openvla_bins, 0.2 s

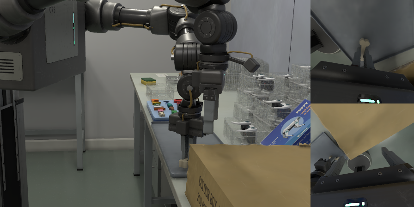R 126 39 958, -2 98 22, -22 21 -95, 110. L 95 153 1219, -2 98 22, 81 14 -57, 10. Camera 452, 2 -98 -22

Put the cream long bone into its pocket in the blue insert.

128 128 128 128 128 128 255 128 115 130 128 127 128 0
